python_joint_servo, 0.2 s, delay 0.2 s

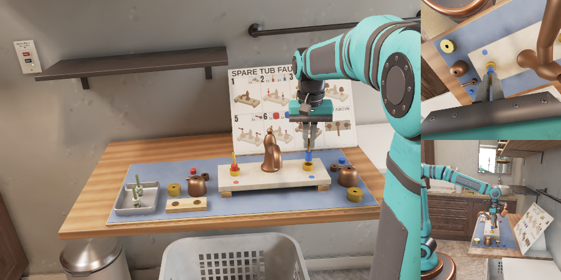R joints 7 -7 114 0 73 11, 571 -64 893, 0 0 -100, 31 95 0, 7. Camera -289 292 1364, 90 -8 -44, -14 -99 -9
arm.servo_j([0.125, -0.118, 1.986, 0.002, 1.273, 0.186])
arm.gripper.move(0.007)

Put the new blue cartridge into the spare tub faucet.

arm.servo_j([0.124, -0.116, 1.996, 0.001, 1.261, 0.186])
arm.gripper.move(0.000)
